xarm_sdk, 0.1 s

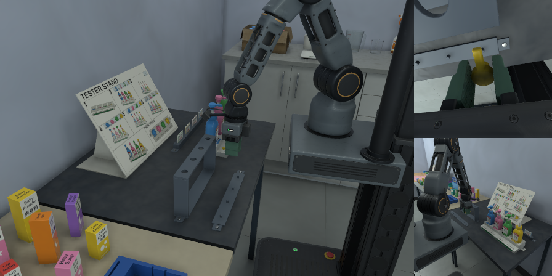R 353 157 103, 0 0 -100, -11 -99 0, 25. Base. Camera 229 1121 609, 19 -88 -44, -97 -22 2
arm.set_servo_cartesian([353.4, 157.5, 103.3, -179.8, -0.2, -6.5])
arm.set_gripper_position(228)
base.move(0.0, 0.0, 0.0)

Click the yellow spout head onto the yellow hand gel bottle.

arm.set_servo_cartesian([363.1, 112.5, 134.2, -179.8, -0.2, -25.5])
arm.set_gripper_position(156)
